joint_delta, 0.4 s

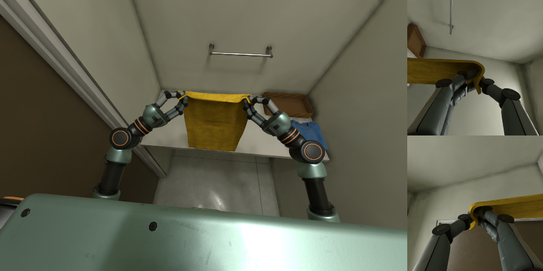R joints -10 23 129 103 -34 124, 483 -121 468, 62 74 26, 3 31 -95, 0, tips 0 -6 145, 12 3 147, -12 5 147. L joints -10 19 130 97 -36 127, 482 110 468, 63 -74 25, -3 30 95, 0, tips 0 10 146, 12 -4 147, -12 -3 145. Torso joints 842. Base. Head 5 57. Camera 122 6 790, 54 5 -84, 9 -100 0

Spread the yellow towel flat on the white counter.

R478490472502477462500t500530479i500476485m500476486 L477496473509483457500t500468480i500525485m500521488 B500500500
